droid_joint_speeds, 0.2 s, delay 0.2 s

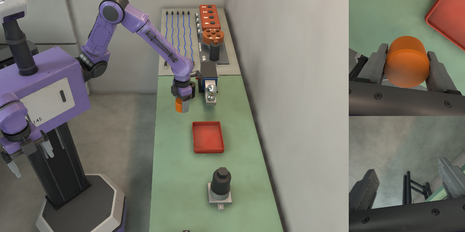R joints 150 48 61 115 -12 -113 94, 385 -177 306, 0 0 -100, 0 100 0, 94. L joints 161 11 -34 116 15 -49 -135, 382 466 124, 0 1 -100, 93 -36 -1, 57. Torso joints 729. Base. Camera 1095 -284 1044, -52 51 -69, 71 71 -1

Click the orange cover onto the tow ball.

[0.01, 0.01, 0.00, 0.01, 0.00, 0.00, 0.00, 0.00, -0.06, 0.31, -0.16, -0.74, 0.00, -0.58, 0.03, 0.50, 0.000, 0.000, 0.000, 0.00]
